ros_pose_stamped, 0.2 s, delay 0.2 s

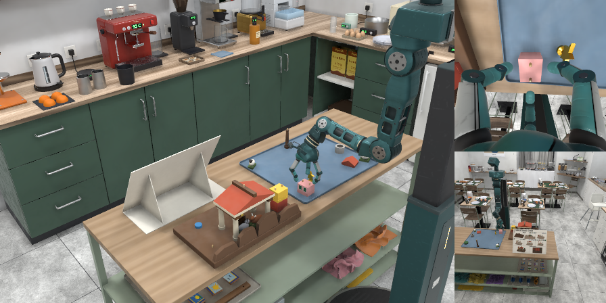R 399 77 81, 0 0 -100, -45 -89 0, 68, tips 0 -43 152, 37 21 152, -37 21 152. Base. Camera -636 1324 1111, 68 -54 -49, -64 -77 -4
pose: {position: {x: 0.3988, y: 0.0769, z: 0.0815}, orientation: {x: -0.973, y: 0.232, z: -0.001, w: 0.002}}
gripper: {position: 0.0683}
thumb: {thumb_x: 0.0000, thumb_y: -0.0425, thumb_z: 0.1521}
index: {index_x: 0.0366, index_y: 0.0211, index_z: 0.1524}
middle: {middle_x: -0.0368, middle_y: 0.0212, middle_z: 0.1520}
base: {forward: 0.0000, left: 0.0000, turn_left: 0.000}

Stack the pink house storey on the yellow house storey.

pose: {position: {x: 0.3991, y: 0.0772, z: 0.0485}, orientation: {x: -0.973, y: 0.232, z: -0.001, w: 0.002}}
gripper: {position: 0.0677}
thumb: {thumb_x: 0.0000, thumb_y: -0.0423, thumb_z: 0.1523}
index: {index_x: 0.0367, index_y: 0.0207, index_z: 0.1525}
middle: {middle_x: -0.0367, middle_y: 0.0207, middle_z: 0.1522}
